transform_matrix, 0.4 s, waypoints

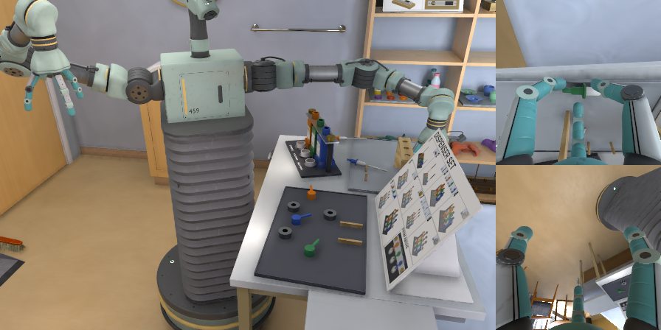R 278 -417 1176, 0 0 -100, 0 100 0, 142, tips 0 -82 147, 71 41 147, -71 41 147. L 303 757 841, 0 0 -100, 100 7 0, 45, tips 0 30 146, 27 -15 147, -26 -16 147. Base. Camera 1427 -114 1537, -87 17 -47, 20 98 -2
right matrix: -1.000 0.000 -0.003 0.278 0.000 1.000 -0.001 -0.417 0.003 -0.001 -1.000 1.176; gripper: 0.142; thumb: 0.000 -0.082 0.147; index: 0.071 0.041 0.147; middle: -0.071 0.041 0.147
left matrix: -0.067 0.998 0.000 0.303 0.998 0.067 -0.003 0.757 -0.002 0.000 -1.000 0.841; gripper: 0.045; thumb: 0.000 0.030 0.146; index: 0.027 -0.015 0.147; middle: -0.026 -0.016 0.147
base: 0.000 0.000 0.000

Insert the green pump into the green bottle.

right matrix: -1.000 0.000 -0.003 0.278 0.000 1.000 0.000 -0.417 0.003 0.000 -1.000 1.176
left matrix: -0.067 0.998 0.001 0.303 0.998 0.067 -0.003 0.756 -0.003 0.001 -1.000 0.829; thumb: 0.000 0.031 0.147; middle: -0.027 -0.016 0.147
